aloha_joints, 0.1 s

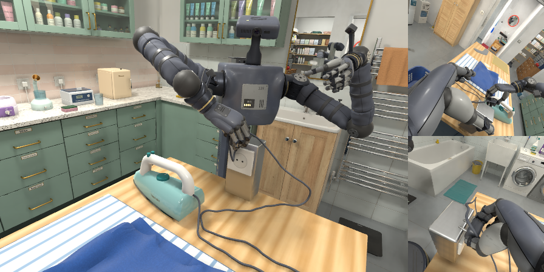R joints -39 131 28 98 -9 48 136, 495 -202 212, -29 33 -90, 64 76 7, 28, tips 20 29 124, 19 73 126, 3 71 126, -12 56 119, -28 65 109. L joints 61 32 -15 124 -102 82 -91, 452 56 403, -12 -92 -37, -99 11 3, 96, tips 15 12 123, 21 -106 124, 4 -106 125, -13 -107 122, -28 -104 102. Torso joints 672. Camera 1126 -423 468, -92 18 -36, 17 98 6
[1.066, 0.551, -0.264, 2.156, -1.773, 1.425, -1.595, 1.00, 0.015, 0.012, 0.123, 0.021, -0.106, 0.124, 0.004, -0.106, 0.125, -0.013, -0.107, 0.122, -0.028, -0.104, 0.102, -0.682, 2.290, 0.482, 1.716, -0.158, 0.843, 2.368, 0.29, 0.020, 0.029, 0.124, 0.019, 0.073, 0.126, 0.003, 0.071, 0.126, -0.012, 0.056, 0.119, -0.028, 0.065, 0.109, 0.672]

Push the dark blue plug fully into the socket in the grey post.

[1.065, 0.551, -0.265, 2.156, -1.774, 1.424, -1.595, 1.00, 0.015, 0.012, 0.123, 0.021, -0.106, 0.124, 0.004, -0.106, 0.125, -0.013, -0.107, 0.122, -0.028, -0.104, 0.102, -0.676, 2.293, 0.482, 1.710, -0.155, 0.852, 2.372, 0.13, 0.025, 0.086, 0.083, 0.020, 0.033, 0.109, 0.005, 0.050, 0.117, -0.012, 0.056, 0.119, -0.028, 0.064, 0.109, 0.672]
